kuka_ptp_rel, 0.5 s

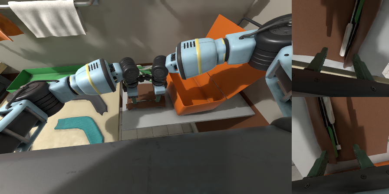R joints 124 22 -120 98 94 -63 -19, 490 -100 832, 1 -1 -100, 100 4 1, 60. L joints 96 16 -83 90 71 -92 -16, 490 29 831, 0 0 -100, -100 -3 0, 60. Torso joints 415. Base. Head -6 57. Camera 179 -7 1308, 54 -5 -84, -10 -99 0

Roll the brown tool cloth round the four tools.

R: PTP_REL {A1 -1.48, A2 -1.10, A3 0.95, A4 -5.16, A5 1.48, A6 -0.85, A7 -4.07}
L: PTP_REL {A1 0.64, A2 -1.33, A3 -0.16, A4 -5.00, A5 0.43, A6 1.10, A7 -3.42}
